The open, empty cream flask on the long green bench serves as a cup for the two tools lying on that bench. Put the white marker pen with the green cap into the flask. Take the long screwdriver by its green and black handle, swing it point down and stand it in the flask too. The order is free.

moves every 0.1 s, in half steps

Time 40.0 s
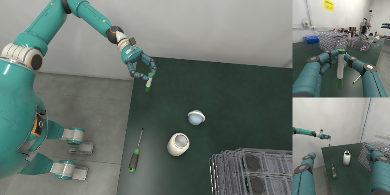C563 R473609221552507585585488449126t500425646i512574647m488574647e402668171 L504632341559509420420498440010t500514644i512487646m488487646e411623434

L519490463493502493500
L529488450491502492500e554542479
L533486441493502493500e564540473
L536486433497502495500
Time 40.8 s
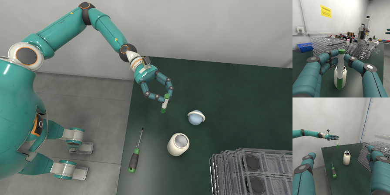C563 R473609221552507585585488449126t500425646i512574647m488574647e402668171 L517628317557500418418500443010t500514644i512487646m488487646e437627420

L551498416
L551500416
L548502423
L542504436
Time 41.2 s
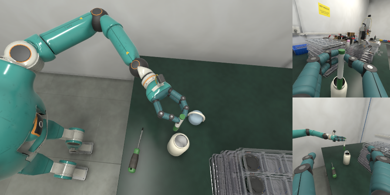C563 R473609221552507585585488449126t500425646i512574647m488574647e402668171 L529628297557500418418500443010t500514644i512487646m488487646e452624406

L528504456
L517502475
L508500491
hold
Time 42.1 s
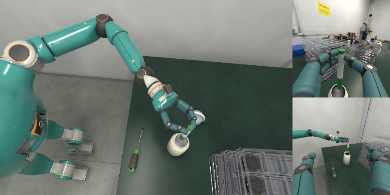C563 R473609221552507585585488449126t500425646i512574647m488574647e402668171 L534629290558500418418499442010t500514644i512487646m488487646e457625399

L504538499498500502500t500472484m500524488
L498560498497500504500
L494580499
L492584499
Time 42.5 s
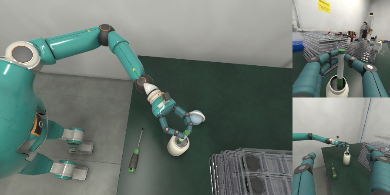C563 R473609221552507585585488449126t500425646i512574647m488574647e402668171 L533643290558500418418498442010t500514644i512487646m488487646e457637399

L490578498e489566496
L491568496
L494552497
L498536500
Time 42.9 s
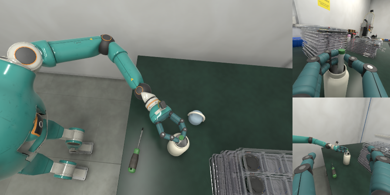C563 R473609221552507585585488449126t500425646i512574647m488574647e402669171 L532656289557500418418497443010t500514644i512487646m488487646e454650398

L498520500
L498510500
L500502500
hold
hold
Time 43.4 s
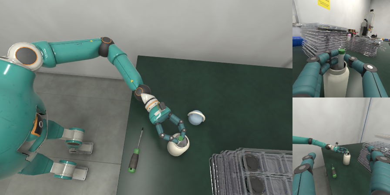C563 R473609221552507585585488449126t500425646i512574647m488574647e402668171 L532658289558500418418498443010t500514644i512487646m488487646e453653397

Lt500482492i500515494m500515494
Lt500497499i500503499m500503499
Lt500501500i500499500m500499500
Lt500502500i500498500m500498500
Lt500503500i500497500m500497500
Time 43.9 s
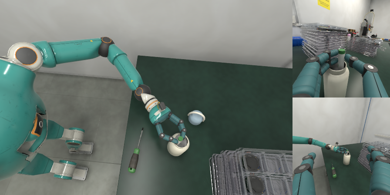C563 R473609221552507585585488449126t500425646i512574647m488574647e402669171 L532657289557500418418497443015t500517645i512485647m488485647e453653397

Lt500506500i500494500m500493500
Lt500507500i500493500m500493500
Lt500505500
hold
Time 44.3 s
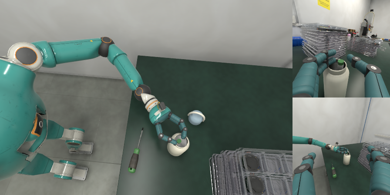C563 R473609221552507585585488449126t500425646i512574647m488574647e402669171 L532657289557500418418498443026t500523645i512479647m488479647e453653397

hold
hold
hold
L490492512t500507500i500493500m500493500
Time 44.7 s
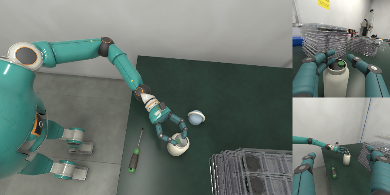C563 R473609221552507585585488449126t500425646i512574647m488574647e402669171 L532657290557500418418497443030t500524645i512477647m488477647e453653397

L479480525t500515500i500485500m500485500
L461462536506502501500t500514500i500486500
L445450537512504500500
L443452526520508500500
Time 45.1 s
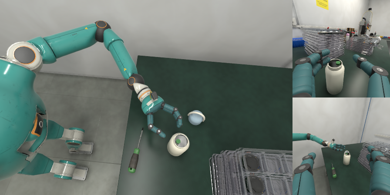C563 R473609221552507585585488449126t500425646i512574647m488574647e402669171 L522649297556505417417501444058t500538645i512463647m488463647e450639407

L448464509528512501500
L456472496532514502500
L463478491530514501500
L466482486530512501500
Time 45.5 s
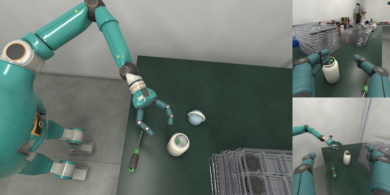C563 R473609221552507585585488449126t500425646i512574647m488574647e402669171 L514645297549521415413511452059t500539645i512463647m488463647e449612409

L467486482532512502500
L467488478532512502500
L468492474534514502500
L470492472534514502500
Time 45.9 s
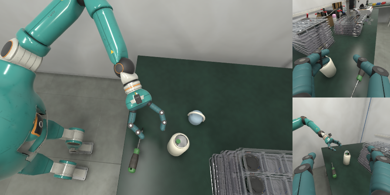C563 R473609221552507585585488449126t500425646i512574647m488574647e402669171 L506643292540543419408521466059t500539645i512462647m488463647e448589399

L470492472535514500500
L468496472535512500500
L470498472535512500500
L470498472536512502500e481438425
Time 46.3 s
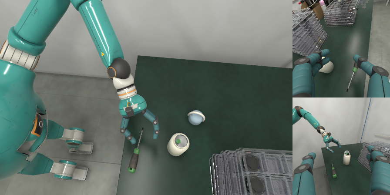C563 R473609221552507585585488449126t500425646i512574647m488574647e402669171 L499642286533563429406527481059t500539645i512462647m488463647e444570383

L469502470536514502500e490460439
L472508473535512500500e499478447
L474512473533512500500e501484447
L472516473535512500500e504490444
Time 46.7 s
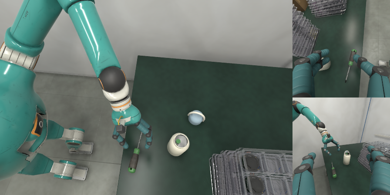C563 R473609221552507585585488449126t500425646i512574647m488574647e402669171 L494644282527577443405530495059t500539645i512462647m488463647e443564371

L471520470534514502500e508494443
L474532473532514502500e517504440
L476544473532512502500e523514439
L480560474533512500500e533530441
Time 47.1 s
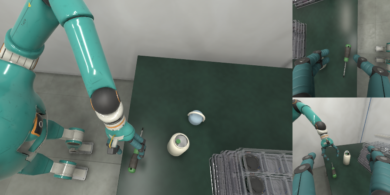C563 R473609221552507585585488449126t500425646i512574647m488574647e402668171 L487653276521591464405527514059t500539645i512462647m488463647e446564358

L486574477531512499500e542548445
L491584482524510500500e545558453
L496584487514506500500e544562469
L499570492506502501500e537556486
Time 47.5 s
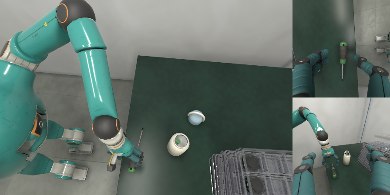C563 R473609221552507585585488449126t500425646i512574647m488574647e402669171 L485670273519596477406524524059t500539645i512462647m488463647e455576349

L501548496e523538494
L502528500e513520498
L502510500
hold
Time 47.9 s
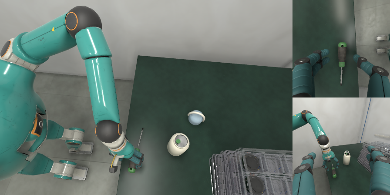C563 R473609221552507585585488449126t500425646i512574647m488574647e402668171 L486675272519596477406524524059t500539645i512462647m488463647e459581348

hold
hold
L502514500t500495500i500505500m500505500
L506532503
L509552504t500495500i500505500m500505500
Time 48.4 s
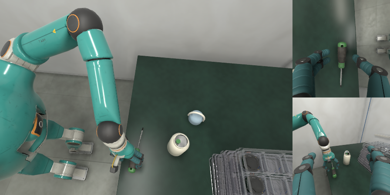C563 R473609221552507585585488449126t500425646i512574647m488574647e402669171 L486678273519596477406524524053t500536645i512465647m488466647e460583347

L511562504t500499500i500501500m500501500
L509558504t500492499i500506499m500507499
L506546501t500497500i500503500m500503500
L504532499t500490498i500508499m500508498
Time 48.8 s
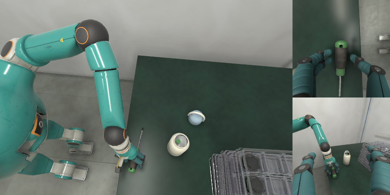C563 R473609221552507585585488449126t500425646i512574647m488574647e402669171 L488690273518596477406524524043t500530645i512470646m488471647e463590345

L504520499t500501500i500500501m500499500
L502510500i500499500
Lt500505502m500497501
Lt500505502
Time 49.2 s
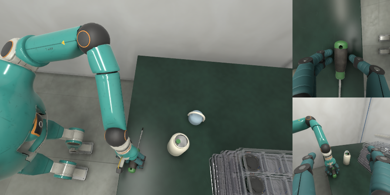C563 R473609221552507585585488449126t500425646i512574647m488574647e402668171 L489692273518596477406524524040t500528644i512470646m488470647e463591344

Lt500506502
Lt500500502i500504500m500504500
L500504502t500497501m500505500
L500502500t500497501i500504500m500505500
L500502500500500498500t500496500i500504500m500505500
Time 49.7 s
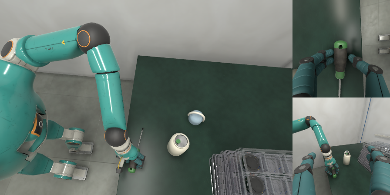C563 R473609221552507585585488449126t500425646i512574647m488574647e402669171 L489692273518596477406524524035t500526645i512474646m488474647e463591344

Lt500495500i500504500m500505500
Lt500495500i500504500m500505500
Lt500498500i500504500m500501500
Lt500494498i500504499m500505498
Lt500482493i500513496m500514495
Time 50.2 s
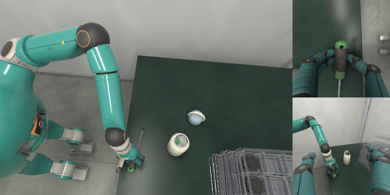C563 R473609221552507585585488449126t500425646i512574647m488574647e402669171 L489692273519596477406524524028t500523645i512477646m488478647e463591344

Lt500472487i500521492m500523491
L500498500t500470485i500523491m500524490
L500486500t500470485i500523491m500525490e494488499
L502470500
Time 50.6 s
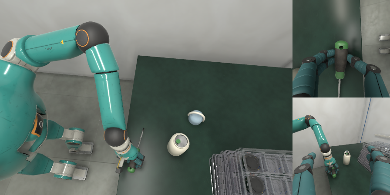C563 R473609221552507585585488449126t500425646i512574647m488574647e402669171 L489690273519595477406524524025t500521645i512478646m488478646e463590344

L502444500496500499500
L502422502492498501500
L501406504488496500500
L503398505484494499500e476454555
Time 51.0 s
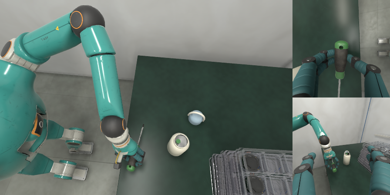C563 R473609221552507585585488449126t500425646i512574647m488574647e402669171 L489673273520594471406526520025t500521645i512478646m488479646e460583352

L507394505478492498500e475458561
L509400508474490499500e476468567
L510404510470490499500e482488576
L512410510468490498500e488504579
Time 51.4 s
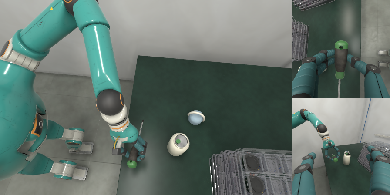C563 R473609221552507585585488449126t500425646i512574647m488574647e402669171 L491652275524586454405530508025t500521645i512478646m488479646e455576366

L514418513468488498500
L518426513466488498500
L518436511464488498500
L520442514464488498500
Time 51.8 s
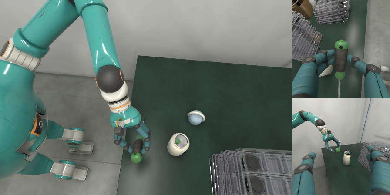C563 R473609221552507585585488449126t500425646i512574647m488574647e402669171 L495636277530571436406531491025t500521645i512478646m488479646e451578381

L522448514464488498500
L524454514466490498500
L525460517464490498500
L529462517464488496500e489518539
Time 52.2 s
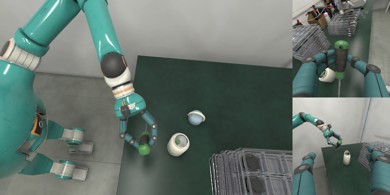C563 R473609221552507585585488449126t500425646i512574647m488574647e402669171 L500627279536554424407529477025t500521645i512478646m488479646e448581391

L531468520464486498500e495530538
L533470518464488498500e503548539
L535476520464488498500
L537478521464488498500
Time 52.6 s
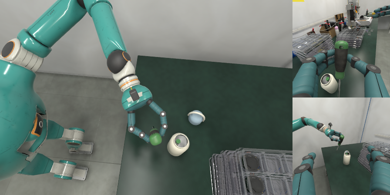C563 R473609221552507585585488449126t500425646i512574647m488574647e402669171 L506620283544532416410522461025t500521645i512478646m488479646e449591399

L543482524464488498500
L548484527464488498500
L554490530462488495500
L557494532462486495500
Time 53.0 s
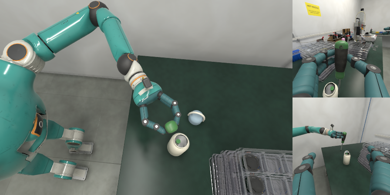C563 R473609221552507585585488449126t500425646i512574647m488574647e402668171 L518616289553505415415510448025t500521644i512478646m488478646e453615404

L561502535468488498500e509628495
L561506533472490499500e507608485
L550508527482494497500e502568488
L533504518492496499500
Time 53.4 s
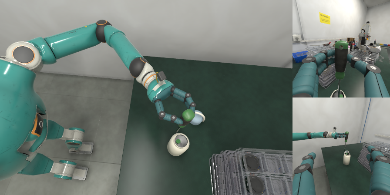C563 R473609221552507585585488449126t500425646i512574647m488574647e402668171 L529617295557491419418502442025t500521644i512478646m488478646e454635403

L517500509
hold
hold
hold
L508500491
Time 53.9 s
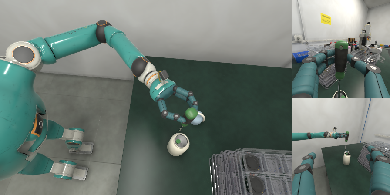C563 R473609221552507585585488449126t500425646i512574647m488574647e402669171 L531617296558491419419501442025t500521644i512478646m488478646e454636403

L519502483
L524520478498500502500
L524542480497500504500
L516562489497500504500
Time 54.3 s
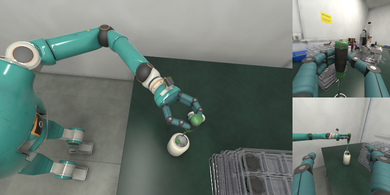C563 R473609221552507585585488449126t500425646i512574647m488574647e402669171 L535621292558491419419500442025t500521644i512478646m488478646e457639398

L505568497
L500574500
L500570500
L500562500t500471486i500524490
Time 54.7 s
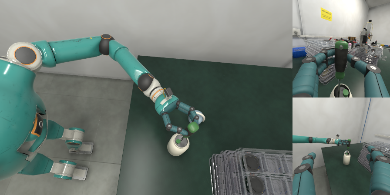C563 R473609221552507585585488449126t500425646i512574647m488574647e402668171 L536636291558490419419499442025t500521644i512478646m488478646e455650396

L500550500
L498534500
L500522500
L500510500
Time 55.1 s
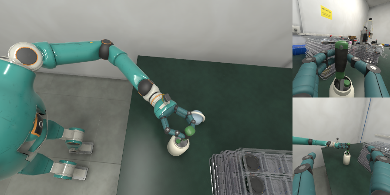C563 R473609221552507585585488449126t500425646i512574647m488574647e402668171 L536644291558490419419499442025t500521645i512478646m488479646e453656395

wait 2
L500500500
hold
L502506498
L504510499
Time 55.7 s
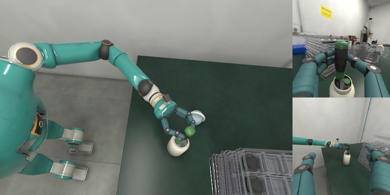C563 R473609221552507585585488449126t500425646i512574647m488574647e402668171 L536645291558490419419499442025t500521645i512478646m488479646e453656395

L502518498
L500524498
L498526500
L500526500
